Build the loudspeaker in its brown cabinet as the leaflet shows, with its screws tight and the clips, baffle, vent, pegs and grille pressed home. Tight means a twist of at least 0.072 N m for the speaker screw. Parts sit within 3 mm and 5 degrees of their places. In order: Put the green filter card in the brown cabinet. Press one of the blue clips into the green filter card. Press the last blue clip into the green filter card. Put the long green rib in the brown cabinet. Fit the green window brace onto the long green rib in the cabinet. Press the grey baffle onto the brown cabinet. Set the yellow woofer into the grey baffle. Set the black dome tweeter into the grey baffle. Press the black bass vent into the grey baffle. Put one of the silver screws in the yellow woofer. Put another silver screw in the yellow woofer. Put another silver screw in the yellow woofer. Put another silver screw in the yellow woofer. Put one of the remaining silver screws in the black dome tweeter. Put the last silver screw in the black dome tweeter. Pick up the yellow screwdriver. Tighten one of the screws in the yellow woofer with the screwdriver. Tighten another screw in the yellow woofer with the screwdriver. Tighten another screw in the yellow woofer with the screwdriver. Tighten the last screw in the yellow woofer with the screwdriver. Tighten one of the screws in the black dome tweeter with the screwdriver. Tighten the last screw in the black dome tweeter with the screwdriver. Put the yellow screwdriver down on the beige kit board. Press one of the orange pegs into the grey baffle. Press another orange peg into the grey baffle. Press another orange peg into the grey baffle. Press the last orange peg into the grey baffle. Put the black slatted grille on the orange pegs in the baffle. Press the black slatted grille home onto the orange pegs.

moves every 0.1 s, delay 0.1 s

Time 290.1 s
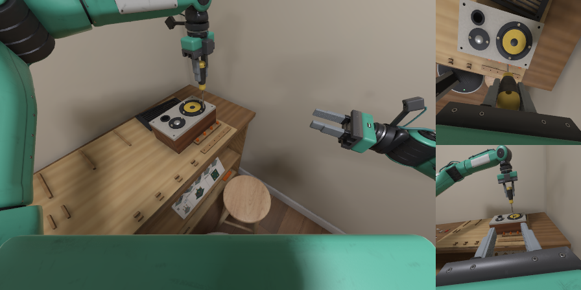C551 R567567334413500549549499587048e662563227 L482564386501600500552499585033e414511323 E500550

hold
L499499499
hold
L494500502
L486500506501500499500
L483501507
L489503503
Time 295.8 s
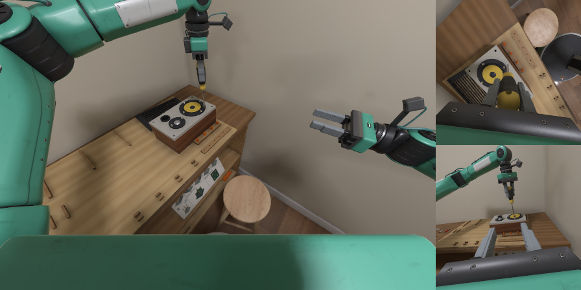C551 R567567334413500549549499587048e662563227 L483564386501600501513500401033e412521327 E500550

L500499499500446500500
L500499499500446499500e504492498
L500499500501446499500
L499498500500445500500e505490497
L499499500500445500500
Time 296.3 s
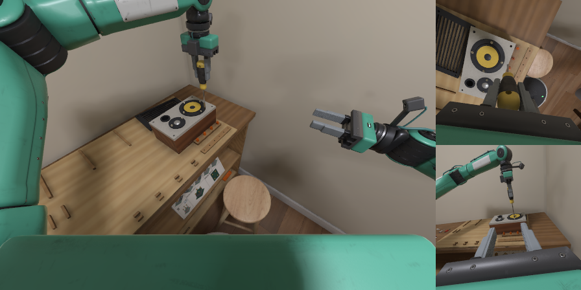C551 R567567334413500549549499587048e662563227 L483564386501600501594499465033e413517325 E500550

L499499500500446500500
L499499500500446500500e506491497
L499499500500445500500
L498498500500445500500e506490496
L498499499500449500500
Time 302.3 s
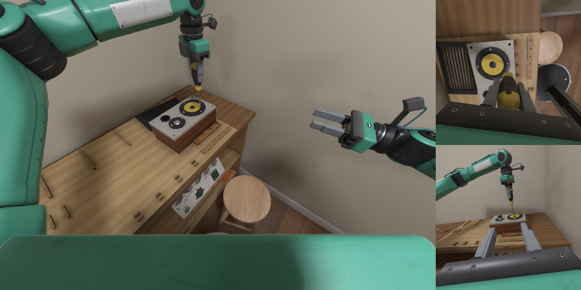C551 R567567334413500549549499587048e662563227 L478566388501600501571500430033e410520326 E500550

L500499500500444499500
L500499500500444499500e505491498
L499499500500444500500
L499500500500444500500e506491498
L499500500500444500500
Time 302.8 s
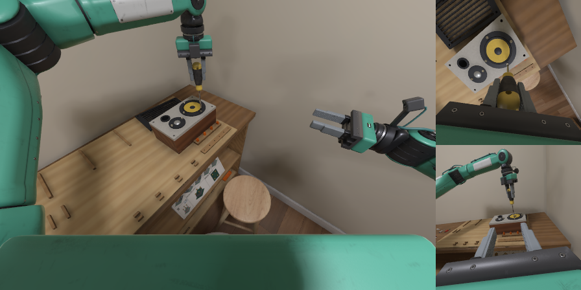C551 R567567334413500549549499587048e662563227 L479566389501600501599499513033e412516324 E500550

L498501499500444500500e506491497
L498501500500444500500
L498501500500443500500e506491497
L498502500500451500500
L499501499500489500500
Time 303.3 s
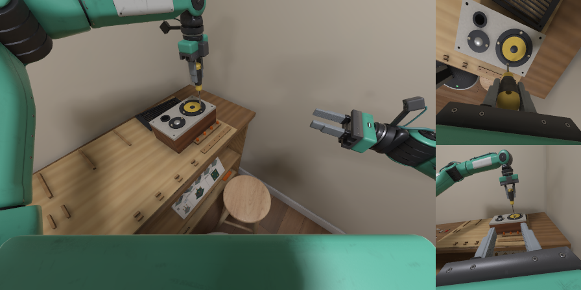C551 R567567334413500549549499587048e662563227 L478567390501600500541499591033e414511323 E500550

L500501498500531500500e499508503
L500501498500553499500
L499501498500559499500e496512505
L499501498500559499500
L500501498500559499500e497512505
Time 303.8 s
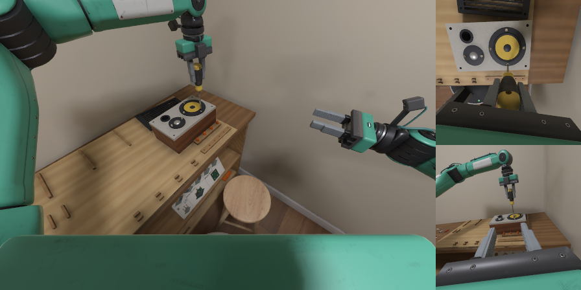C551 R567567334413500549549499587048e662563227 L479567389501600500581499558033e413513323 E500550

L499501498500559499500
L499501498500559499500e497512504
L499501497500559499500
L499501498501559499500e497511504
L498501498500559499500
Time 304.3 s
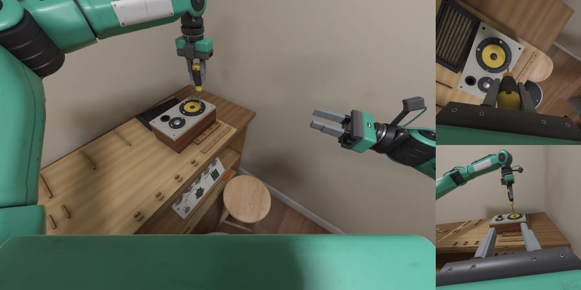C551 R567567334413500549549499587048e662563227 L479567389501600501591499459033e411518325 E500550

L498501498500559499500e498511504
L498501498500558499500
L498501499500558499500e499510503
L498501499500559499500
L498501499500559499500e499509503
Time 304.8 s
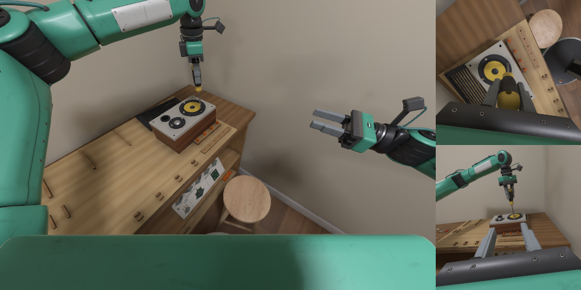C551 R567567334413500549549499587048e662563227 L478567388501600500511500401033e409523327 E500550

L498501499501559499500
L498501500500559499500
L498501500500559499500e501509503
L498501500500559499500
L499501500501559499500
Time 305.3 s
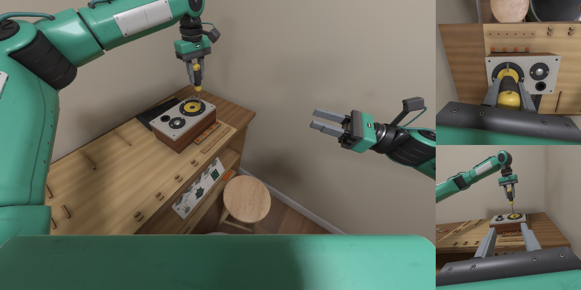C551 R567567334413500549549499587048e662563227 L477567389501600500420501440033e409527328 E500550

L499501500501559499500e501507503
L499501501500558499500
L499501500500555499500
L499501500501536499500
hold
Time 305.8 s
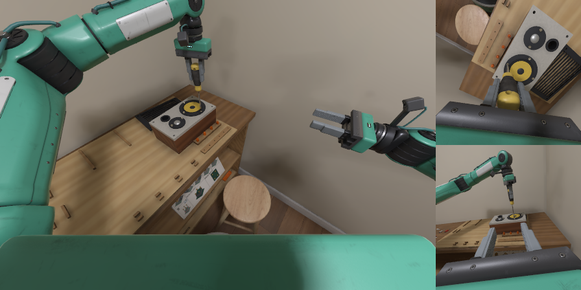C551 R567567334413500549549499587048e662563227 L477567389501600500406501535033e409530329 E500550

hold
L499501499500501500500
hold
hold
L499498499500493500500e502495499
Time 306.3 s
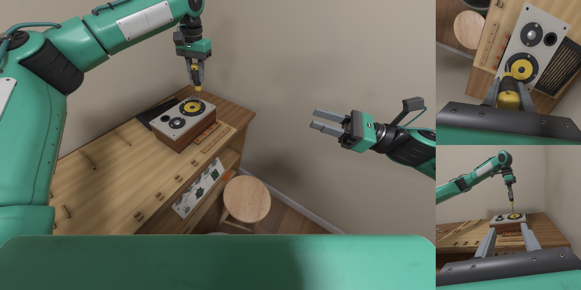C551 R567567334413500549549499587048e662563227 L477567389501600500408501540033e409531329 E500550

L499496499500484500500
L499495498500468500500
L499496497501454500500
L498498497500446500500e500494498
L498499498500444500500
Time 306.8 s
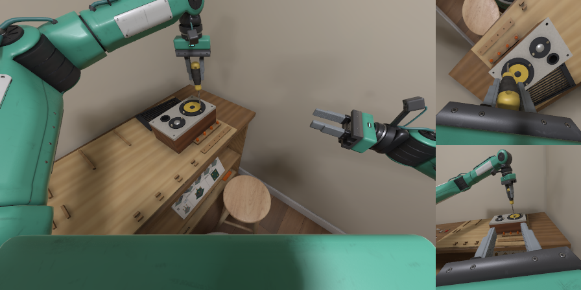C551 R567567334413500549549499587048e662563227 L478566389501600501401501488033e409529328 E500550

L499499498500443500500
L500499498500444500500e502494499
L500499498500444500500
L500498498500444500500e503492498
L500499498500444500500
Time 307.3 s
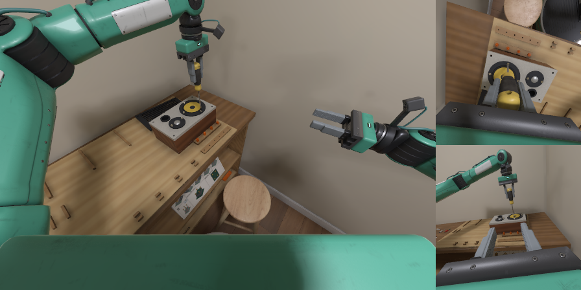C551 R567567334413500549549499587048e662563227 L478566388501600501458501409033e409525327 E500550

L500499498500444500500e503492498
L500499499500443500500
L500499499500444500500e505492499
L500499499500444499500
L500498499500444499500e504492498
